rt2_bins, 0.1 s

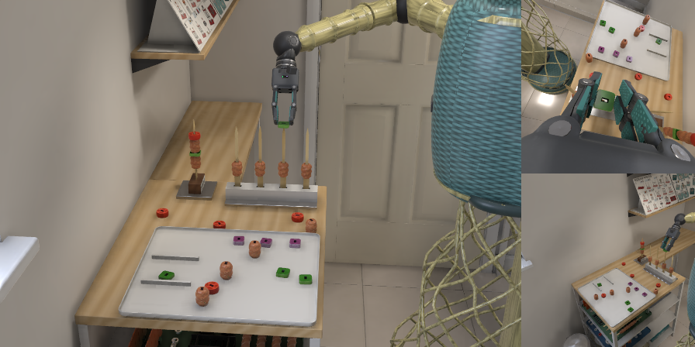R 627 -201 284, -9 61 -79, 99 15 0, 33. Base. Camera 213 1756 1049, 22 -88 -43, -97 -24 0

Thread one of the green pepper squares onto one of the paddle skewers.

0 128 128 121 128 128 128 204 128 128 128
